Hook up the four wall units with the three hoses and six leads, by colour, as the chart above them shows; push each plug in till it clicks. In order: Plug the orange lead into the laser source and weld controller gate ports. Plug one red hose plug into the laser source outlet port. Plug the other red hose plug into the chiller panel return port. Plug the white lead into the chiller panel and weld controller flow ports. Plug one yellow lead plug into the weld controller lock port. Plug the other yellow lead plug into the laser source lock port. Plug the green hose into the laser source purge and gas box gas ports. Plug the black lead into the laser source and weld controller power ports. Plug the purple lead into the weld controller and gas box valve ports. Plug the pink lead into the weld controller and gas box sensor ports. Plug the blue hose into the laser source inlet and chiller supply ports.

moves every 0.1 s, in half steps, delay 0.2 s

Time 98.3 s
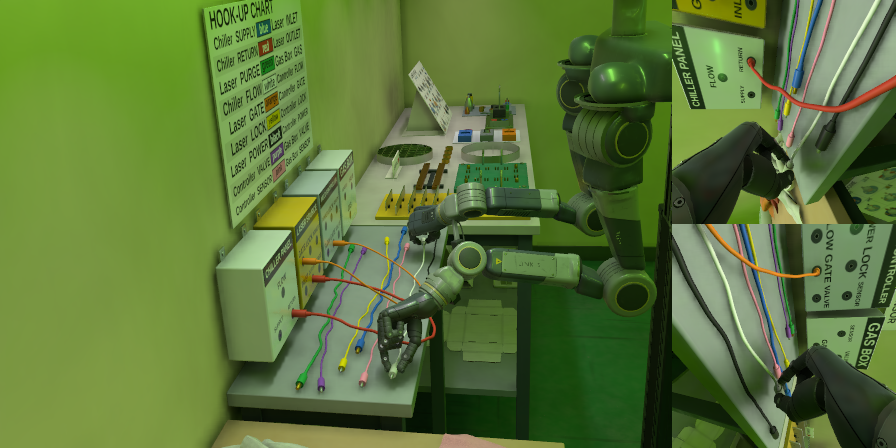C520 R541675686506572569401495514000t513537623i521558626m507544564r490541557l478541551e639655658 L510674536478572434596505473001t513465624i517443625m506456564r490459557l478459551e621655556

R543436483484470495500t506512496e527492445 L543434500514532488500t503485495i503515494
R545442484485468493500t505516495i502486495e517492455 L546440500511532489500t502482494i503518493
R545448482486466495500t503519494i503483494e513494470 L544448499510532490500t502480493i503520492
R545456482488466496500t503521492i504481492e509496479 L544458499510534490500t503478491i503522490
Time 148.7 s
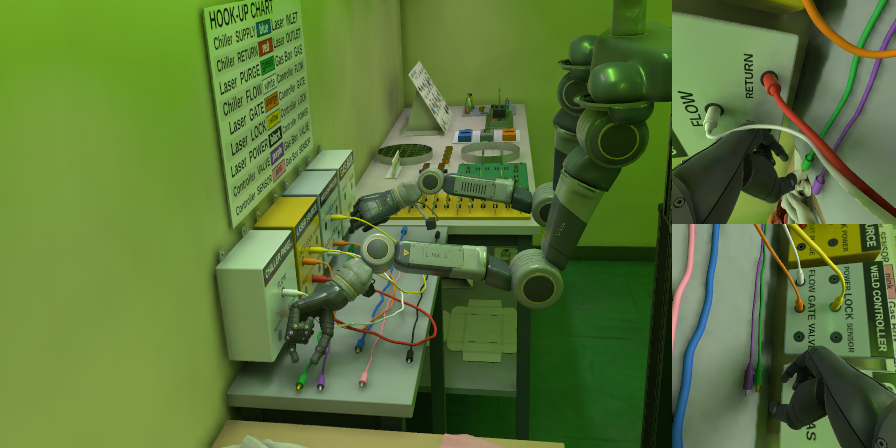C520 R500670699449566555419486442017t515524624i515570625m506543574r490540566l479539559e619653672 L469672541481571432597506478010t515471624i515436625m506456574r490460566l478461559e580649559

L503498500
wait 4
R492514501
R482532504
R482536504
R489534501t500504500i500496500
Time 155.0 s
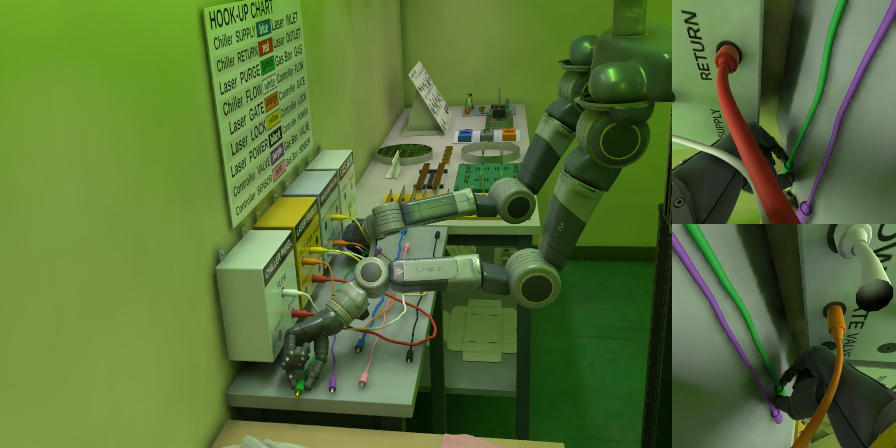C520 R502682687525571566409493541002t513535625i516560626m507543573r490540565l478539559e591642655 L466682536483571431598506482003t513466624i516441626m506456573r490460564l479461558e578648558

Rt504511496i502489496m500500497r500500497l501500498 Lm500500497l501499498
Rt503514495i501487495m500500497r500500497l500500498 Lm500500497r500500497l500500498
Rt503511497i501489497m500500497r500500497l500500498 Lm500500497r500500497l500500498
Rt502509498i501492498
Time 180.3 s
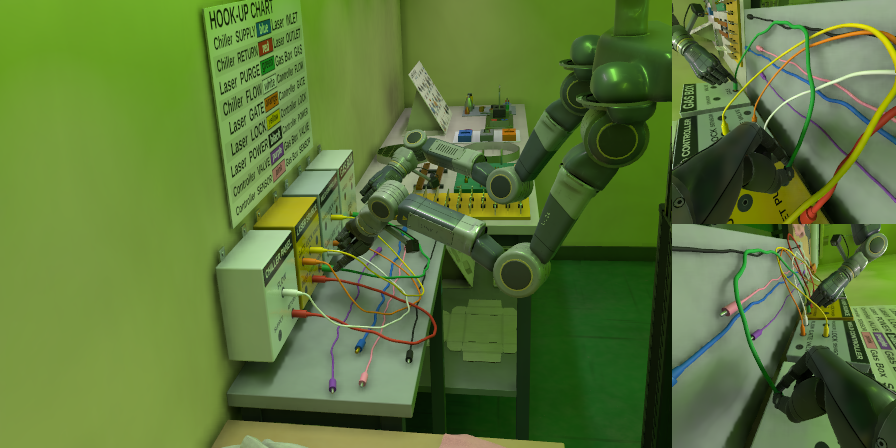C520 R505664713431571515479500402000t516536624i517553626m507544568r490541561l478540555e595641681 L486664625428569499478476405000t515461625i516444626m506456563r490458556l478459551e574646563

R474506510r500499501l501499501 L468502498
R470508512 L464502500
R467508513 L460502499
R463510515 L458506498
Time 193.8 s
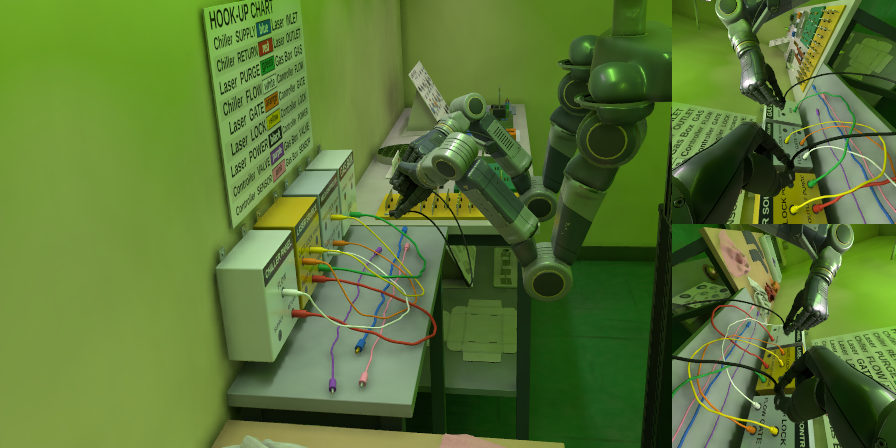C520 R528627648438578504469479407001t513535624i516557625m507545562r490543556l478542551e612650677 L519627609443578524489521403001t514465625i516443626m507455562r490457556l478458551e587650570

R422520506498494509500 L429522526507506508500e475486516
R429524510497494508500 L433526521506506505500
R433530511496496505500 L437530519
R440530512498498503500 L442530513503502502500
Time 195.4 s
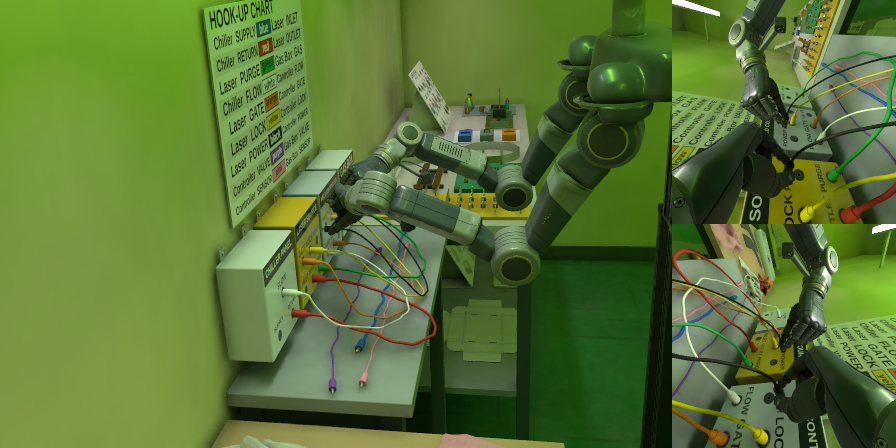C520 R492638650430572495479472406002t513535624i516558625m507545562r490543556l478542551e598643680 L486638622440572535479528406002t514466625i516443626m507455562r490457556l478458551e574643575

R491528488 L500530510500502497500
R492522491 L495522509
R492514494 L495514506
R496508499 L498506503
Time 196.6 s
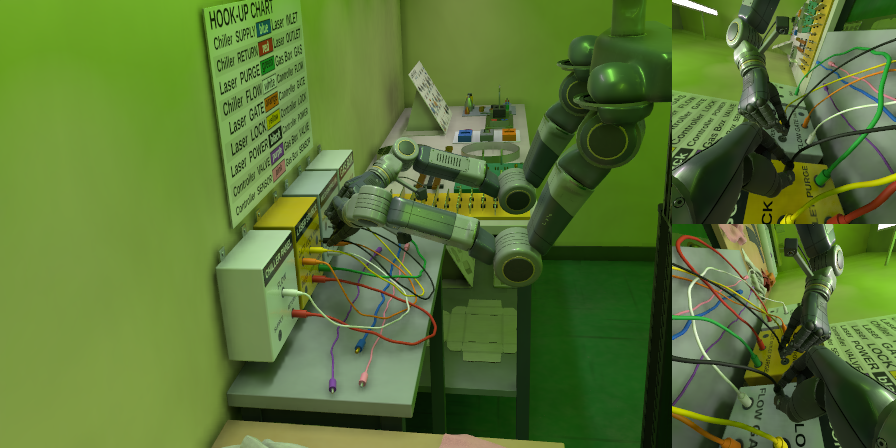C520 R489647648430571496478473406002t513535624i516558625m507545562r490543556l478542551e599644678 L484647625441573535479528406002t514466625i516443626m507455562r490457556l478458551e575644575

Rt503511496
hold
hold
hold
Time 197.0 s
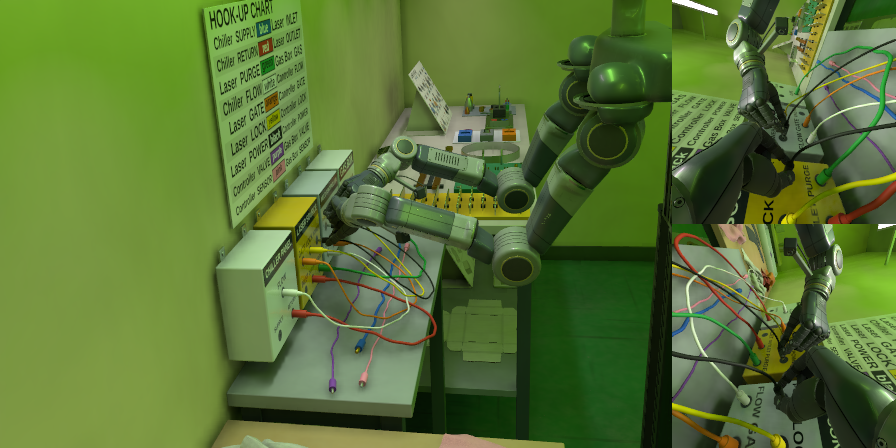C520 R488646648430571496478473406002t513535624i516558625m507545562r490543556l478542551e598644678 L483646625441573535479528406002t514466625i516443626m507455562r490457556l478458551e575643575

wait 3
R502500497 L500498500
L497498500
R498500499 L496498499
R494498501 L496498499
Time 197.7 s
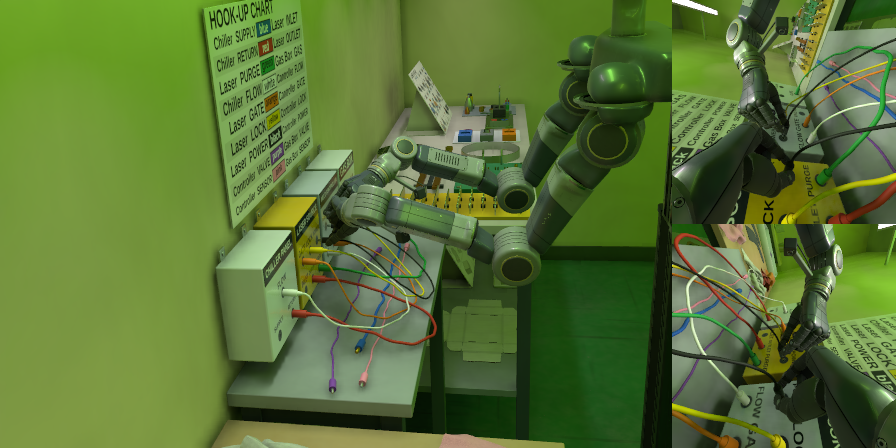C520 R488646648430571496478473406002t514535624i516558625m507545562r490543556l478542551e598644678 L483646625441573535478528406002t514466625i516443626m507455562r490457556l478458551e574643575

R492498501 L494498501
R493498502 L493500499t501484495i503516494
Lt501482494i503519493
R496500502t503513496i502487495 Lt501479493i504521492
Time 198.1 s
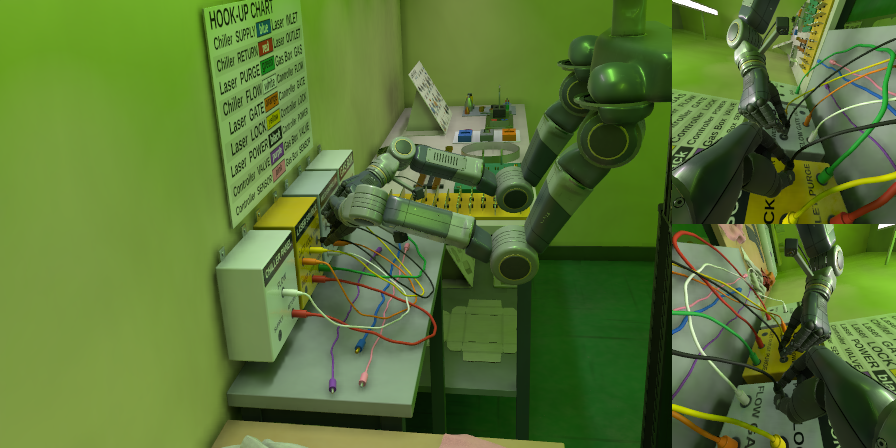C520 R487646648430571496478473406002t514535624i517558625m507545562r490543556l478542551e597643679 L482646625441573535478528406002t514466625i516443626m507455562r490457556l478458551e573643575

Rt503516495i502484494 Lt502476491i505523490
Rt503518494i502482493 Lt502474490i503525489
Rt503521492i503480491 Lt503472488i501527487
Rt503523491i504478490
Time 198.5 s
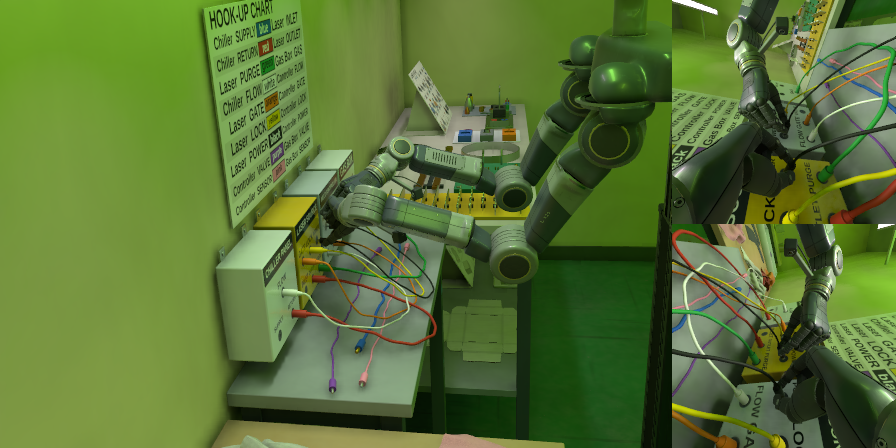C520 R487646648430571496478473406002t515535624i517558625m507545562r490543556l478542551e597643679 L482646625441573535479528406001t514466625i521444627m507455562r490457556l478458551e573642575

Rt503524490i503477489 Li505527487
Ri500477489
hold
hold
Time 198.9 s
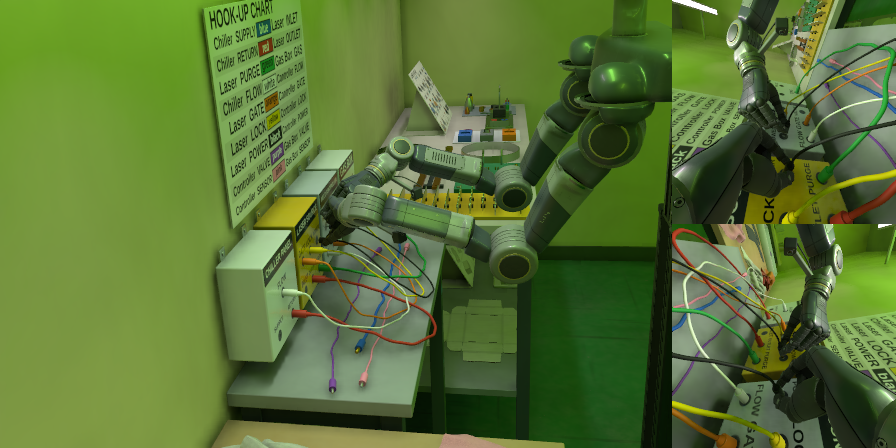C520 R487646649430571496478473406001t514535624i518557625m507545562r490543556l478542551e597643679 L482646625441573535478528406001t513465625i516444626m507455562r490457556l478458551e573642575

hold
R493500502t505528488i505474487 L495498504t506468486i505531484
R489500501t506534483i506469482 L489500504t507462481i507536479
R486500505t506535483i507468482 L486500505t507461480i507537478
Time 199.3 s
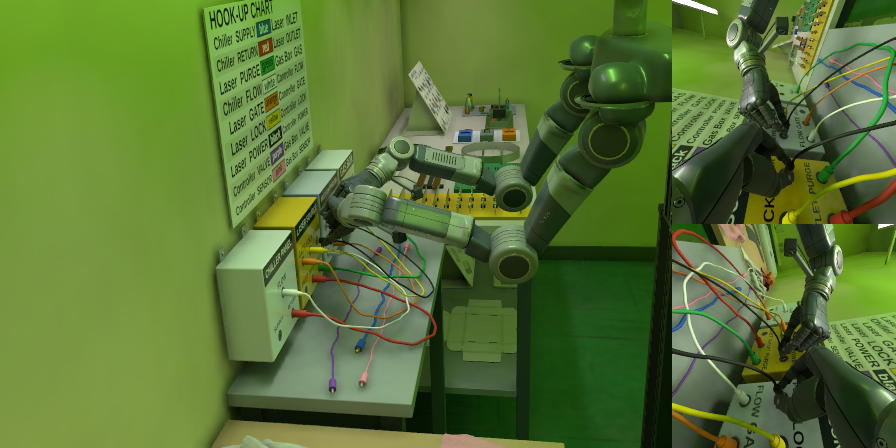C520 R487646648430571496478473406001t513535624i516557625m507545562r490543556l478542551e597643679 L482646625441573535478528406001t513465625i517443626m507455562r490457556l478458551e573642575

R485502506t505535482 L483500502
R483502509 L480502500t505461480
R481502511 L478504498
R479504511 L476506499
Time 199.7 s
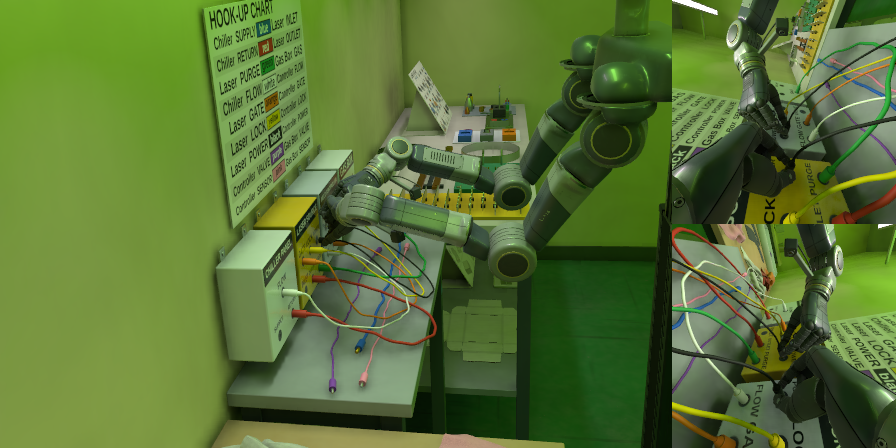C520 R486646648430571496478473406001t514535624i516557625m507545562r490543556l478542551e595642679 L481646626441573535478528406001t516465625i516444626m507455562r490457556l478458551e571641576

R475506513 L471506498
R476506514 L474506498
R478506516i507467481 L472508496
R474506518 L470508497
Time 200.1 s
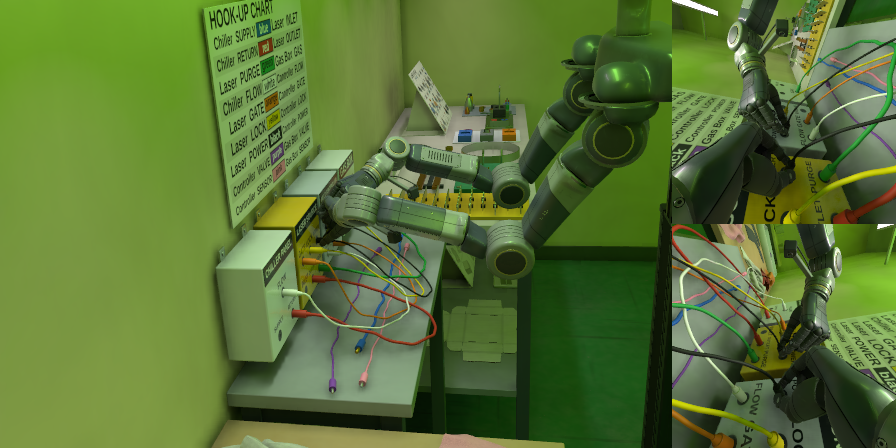C520 R484646649430571495479472406000t515536623i516557625m507545562r490543556l478542551e594641679 L480646626442573536477528407001t516465625i516443626m507455562r490457556l478458551e570640576

R472506519 L468510498
L468510498
R476512514
hold
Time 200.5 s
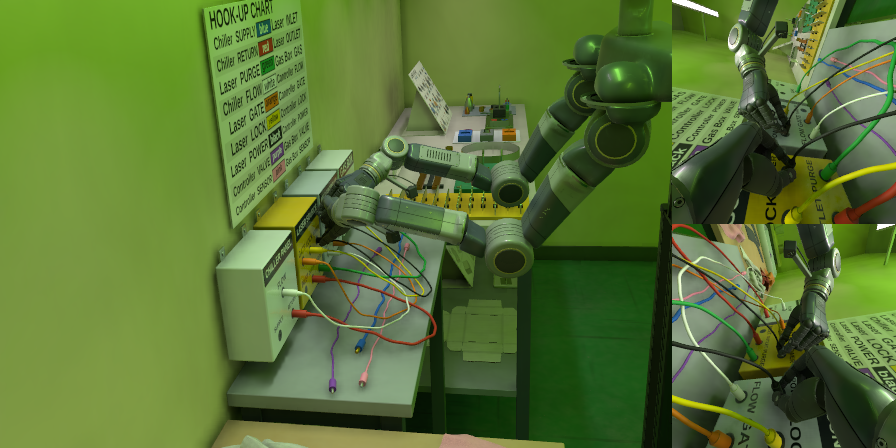C520 R484646649430571495479472406000t518537623i516558625m507545562r490543556l478542551e593640679 L479646626442573536477528407000t517464624i516443626m507455562r490457556l478458551e569639576

hold
R484510511 L480508500
R491508505t500525488i505474487 L487506500t501471487i505531485
R496506502t500509497i502491497 L493504502t500490497i501511497
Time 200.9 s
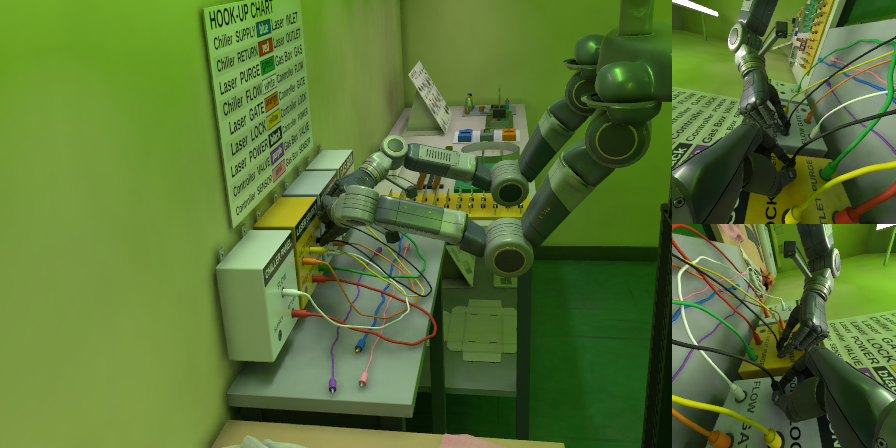C520 R484646649430571495479472406000t519537623i516558625m507545562r490543556l478542551e593640680 L479646626442573536477528407000t518463624i516442626m507455562r490457556l478458551e569639576

R500506497t500499500i500501500 L499502502t500501500i500499500
R501506496t500498500i499502500 L500502503t500502500i500498500
R504502498t500498500i499503500 L502500501t500503500i500497500
R517488498t500497500i499503500 L515486494t500503499i500496499
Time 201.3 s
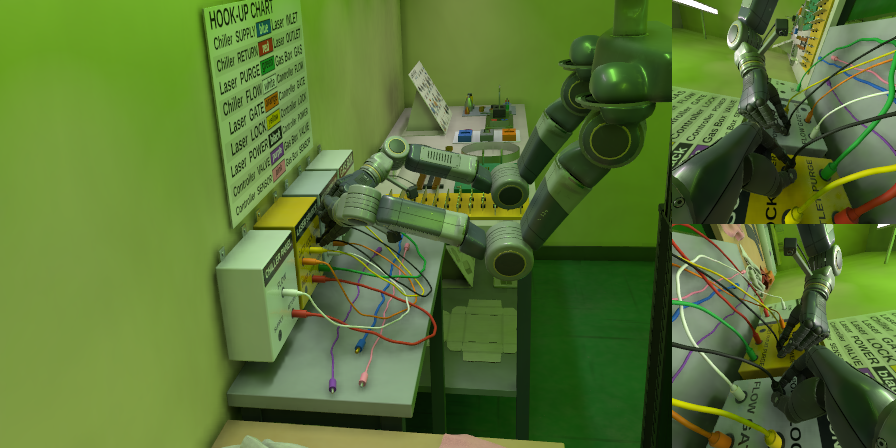C520 R484646649429571496478473406002t519535624i516559625m507545562r490543556l478542551e594641679 L479646626441573535478528406003t518466625i516441627m507455562r490457556l478458551e570641575

R536472500500502500500t500497500i500502500m500500502r500499502l500499501e518506509 L532470485500498500500t499503499i499496499m500501503r500502502l500501502
R554468499501512498500t499497500i500501500m500499504r500499504l500499503 L548468471497488500500t498503500m500500504r500501504l500501503
R564474499502522497500t498498501l500499503 L553474460497476500500m500500506r500503504l501502506e549528495
R562484498502530497500t498499501m499499506r500498507l501499505 L550484455497468498500m500500505r500501506l500501504
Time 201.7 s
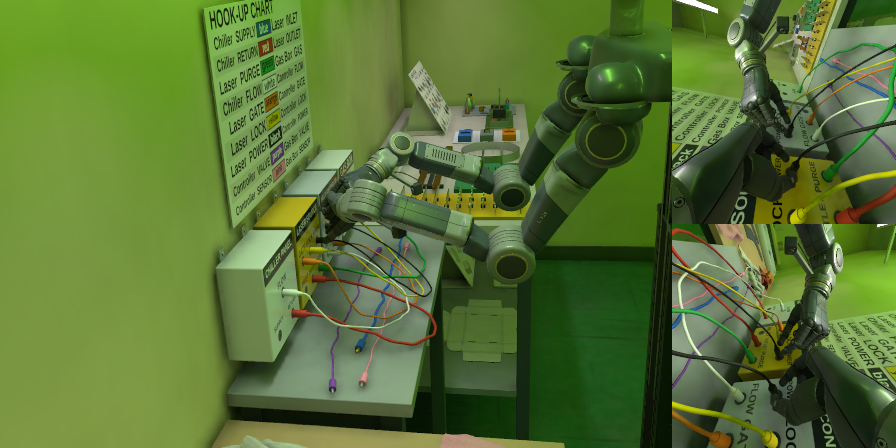C520 R488643650430571497476473407007t518532623i515563625m507545563r490542557l478541551e597642680 L483642624440573534480527406008t517469624i516436626m507455564r490458557l478459552e572642575

R553490503502534497500t498499501m499500505r500499505l500499503 L541490453497466498500t499500500i500501500r500501503l500500503
R543494510504534495500r500499505l500500503 L528494448494466498500t499499500m500502505r500500502l500500502
R533494516504534495500t499500500i500501500m500500502l500500502 L514496443494466498500r500500502
R527496521504534495500m500500502 L506496436496466499500
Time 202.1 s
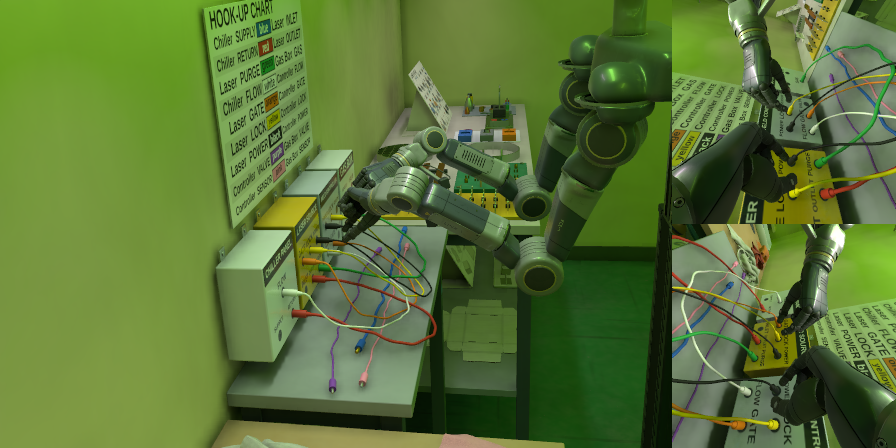C520 R501640651433573515454475415009t516530625i515563625m506544570r490540564l478540556e608649676 L493639613435574516504525403010t516471624i515436626m507455570r490460563l478460557e585649573

R523496526504534495500m500500502l501499502 L503496434496466499500m499499502r500500502l501500501
R519496528502534497500m500500502 L500496432494464498500r500500502
R518498529504534498500m500500502 L497498432494464498500
R515498532505534496500r500500501l500500501 L494498429494466498500l500501501
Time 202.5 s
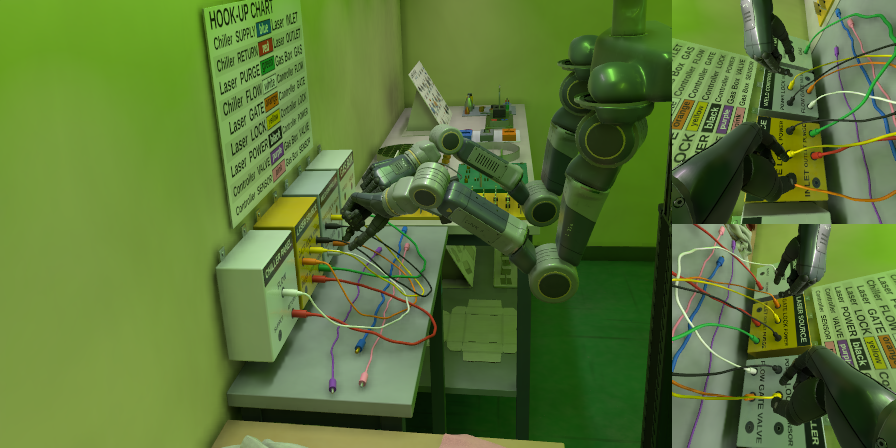C520 R507639657442574533433479429009t515530625i516564625m506544572r490540565l479539558e612651671 L494639598434575496529521407008t515470624i516436626m506457574r490460565l479460558e591652569

R513498533504534495500 L491498427494466498500
R510498533504534495500m500500501 L488498427496466499500
R510498536504534495500 L486500426496464499500
R509498537502534497500 L488500425494464498500
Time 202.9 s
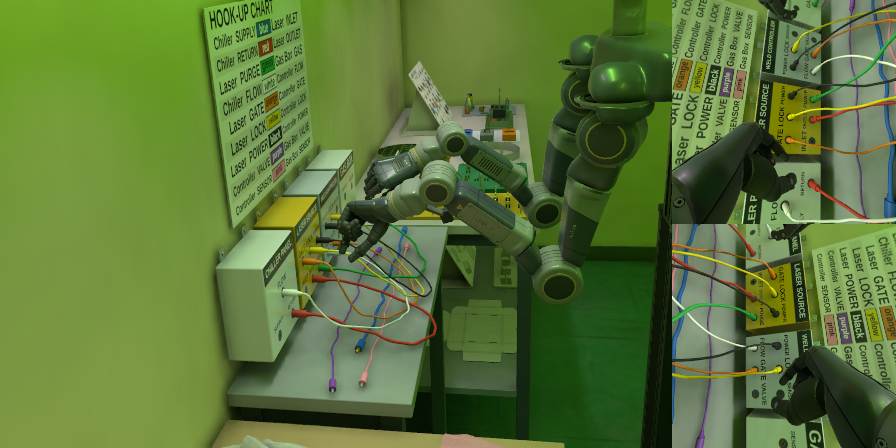C520 R510639664454575548416482448009t515530624i516564625m506544574r490540566l479539560e613652669 L492638582440576476553517417009t515470624i516436626m506456574r490460566l479461559e592652568

R507500536502534497500 L486500426494466498500
R507504536504534495500 L485502428494466498500e487494513
R506506535505534496500 L484506429496466499500
R506508535505534496500 L484508432496466499500
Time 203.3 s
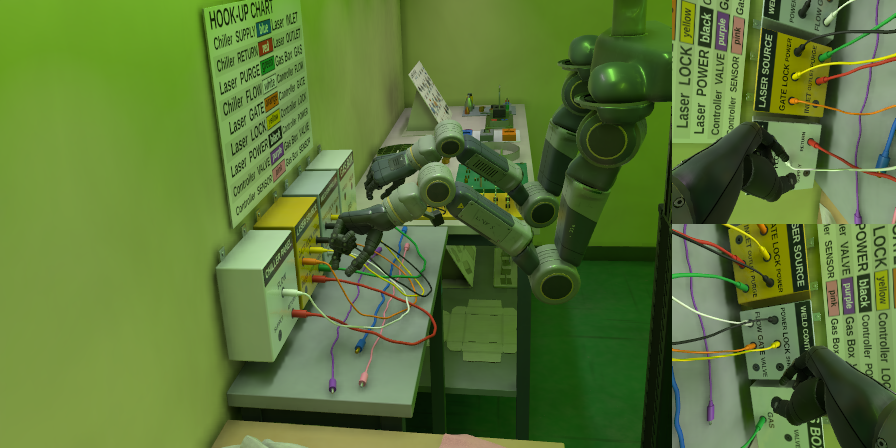C520 R512639673471575560405486472009t515530624i516564625m506544574r490540566l479539560e610651669 L489639564450576458574513434009t515470624i516436626m506456574r490460566l478461559e591652569

R505512532504534495500 L487512432494466498500
R503516532502534497500 L486516436493466499500
R501524531502534497500 L484524439494464501500
R500536530504532495500 L484536445496464499500
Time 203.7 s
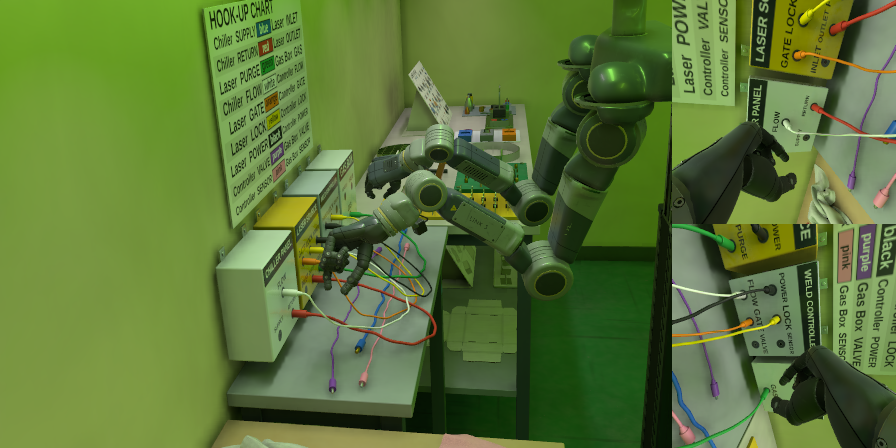C520 R514641681490574567401490497009t515530624i516564625m506544574r490540566l479539560e605649668 L486641548464575444589510455009t515470624i516436626m506456574r490460566l478461559e588650570

R498548526504532495500 L486546453494466498500
R493560515504528498500 L488558470494472498500
R491568508503524500500 L491570485496476499500
R489572504501520498500 L494574498497480500500
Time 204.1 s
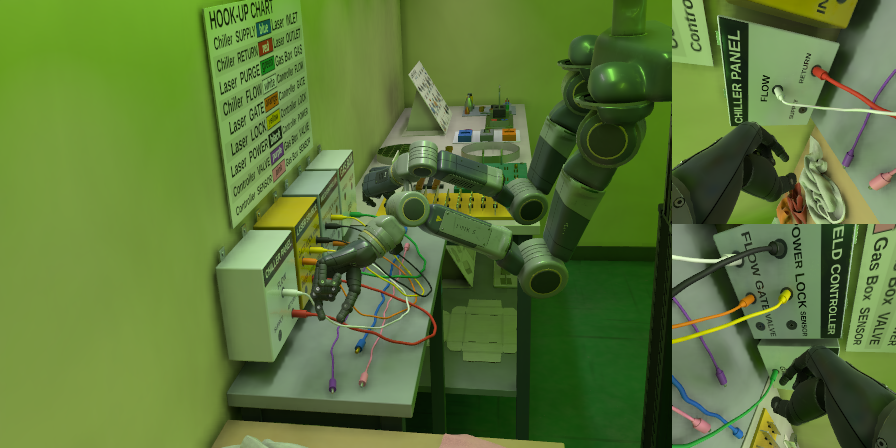C520 R514651688510572569403492522009t515530624i516564625m506544574r490540566l479539560e602648667 L483650536481573434598507480009t515470624i516436626m506456574r490460566l478461559e585649571

R489570501501516498500 L496572505497482500500
R491562498501514498500 L498564506497486500500
R493548499501512498500 L496552505497488500500
R496526499 L499528502
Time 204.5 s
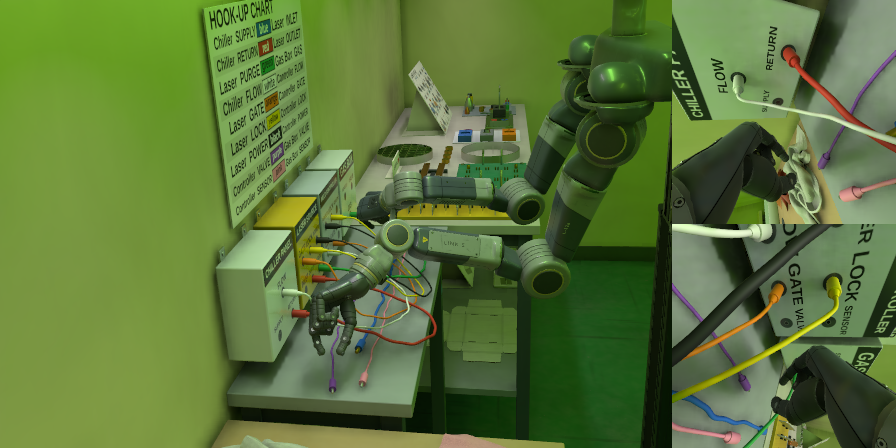C520 R511667688521571567407493536009t515530624i516564625m506544574r490540566l479539560e599647666 L481667536492571430600506495009t515470624i516436626m506456574r490460566l478461559e586650571

L502506501
hold
hold
hold
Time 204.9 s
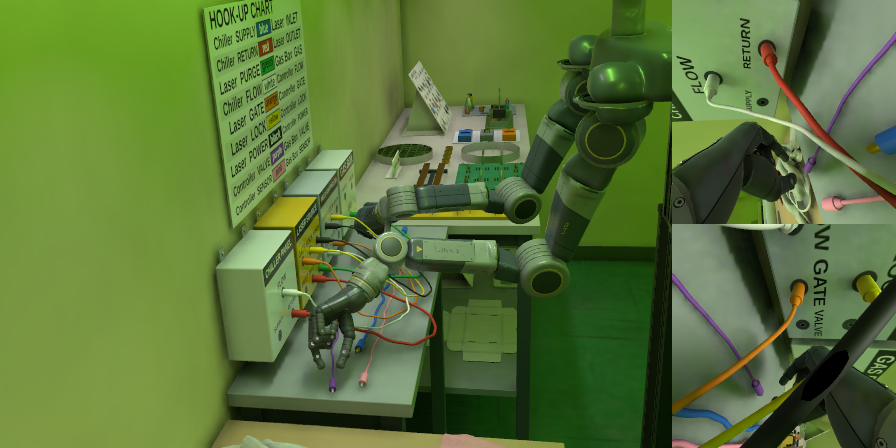C520 R510672688524570567408494540009t515530624i516564625m506544574r490540566l479539560e597646665 L481672536495570429600506499009t515470624i516436626m506456574r490460566l479461559e586650572

hold
R502500501
R502500501
hold
R502498501
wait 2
R503518500 L503518500
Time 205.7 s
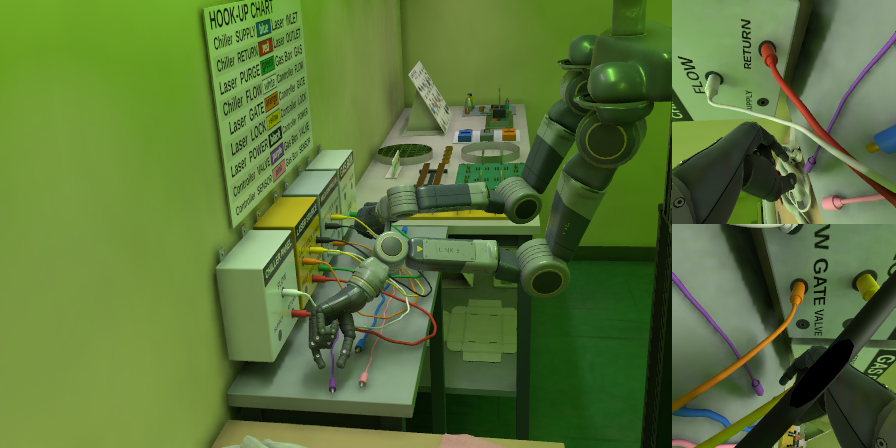C520 R510672688524570567408494540009t515530624i516564625m506544574r490540566l479539560e597646665 L481672536495570429600506499009t515470624i516436626m506456574r490460566l479461559e586650572

R501536498 L503536500
R501538498 L503538500
R502532501 L501530498
R503526500 L503524500
